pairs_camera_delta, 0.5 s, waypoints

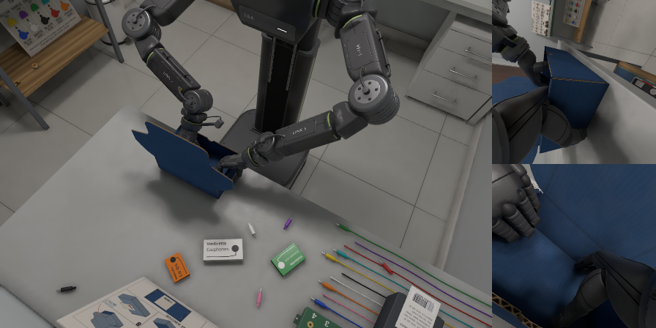R -184 -18 1066, -3 50 87, -51 74 -44, 81, tips 13 -11 103, 18 89 104, 3 91 105, -11 90 102, -23 87 86. L -63 52 1029, -31 83 46, 88 44 -20, 24, tips 13 -21 104, 18 -57 105, 3 -58 105, -10 -59 103, -23 -60 92. Base. Camera 1740, 3 -50 -86

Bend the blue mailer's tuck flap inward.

R: position x=+4 y=+2 z=+0 rotation rx=+0.1 ry=+0.0 rz=+0.0 thumb thumb_x=+0 thumb_y=+1 thumb_z=+0 index index_x=+0 index_y=+0 index_z=+0 middle middle_x=+0 middle_y=-2 middle_z=+0 ring ring_x=+0 ring_y=+1 ring_z=+1 little little_x=+0 little_y=+1 little_z=-1 | L: position x=+20 y=-58 z=-44 rotation rx=-0.3 ry=-0.3 rz=+0.3 grip=+4 thumb thumb_x=-1 thumb_y=+2 thumb_z=+0 index index_x=+0 index_y=-2 index_z=+1 middle middle_x=+0 middle_y=-2 middle_z=+0 ring ring_x=+0 ring_y=-1 ring_z=-1 little little_x=+0 little_y=-1 little_z=+0 | base forward=+0 left=+0 turn_left=+0.0
